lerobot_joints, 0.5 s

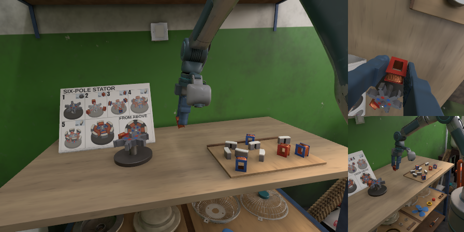R joints -9 26 94 11 54 -87, 606 132 142, 9 17 -98, -100 1 -9, 32. Torso joints 47. Base. Camera -37 245 344, 96 -12 -27, -14 -99 -5
{"j1.pos": -9.1, "j2.pos": 26.1, "j3.pos": 93.8, "j4.pos": 11.3, "j5.pos": 53.9, "j6.pos": -87.1, "grip.pos": 36, "t1.pos": 47.0, "forward.pos": 0.0, "left.pos": 0.0, "turn_left.pos": 0.0}

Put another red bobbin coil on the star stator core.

{"j1.pos": -12.3, "j2.pos": 39.1, "j3.pos": 72.6, "j4.pos": 19.7, "j5.pos": 70.0, "j6.pos": -100.3, "grip.pos": 0, "t1.pos": 47.0, "forward.pos": 0.0, "left.pos": -0.1, "turn_left.pos": 0.0}
